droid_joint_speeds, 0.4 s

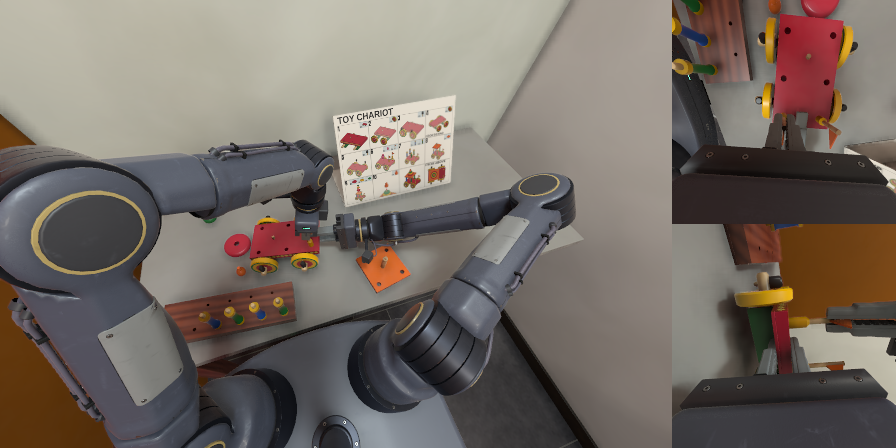R joints 57 60 44 120 49 33 -62, 414 -68 75, 25 96 -14, 3 14 99, 17. L joints -48 40 -5 94 -19 65 -50, 384 -49 141, 3 12 -99, 97 -25 0, 5. Torso joints 486. Base. Camera 42 -23 669, 54 -17 -82, -29 -96 0

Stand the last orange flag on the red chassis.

[0.00, 0.00, 0.00, 0.00, 0.00, 0.00, 0.00, 0.93, 0.00, -0.01, 0.00, -0.01, 0.00, 0.01, 0.00, 0.83, 0.000, 0.000, 0.000, 0.000]
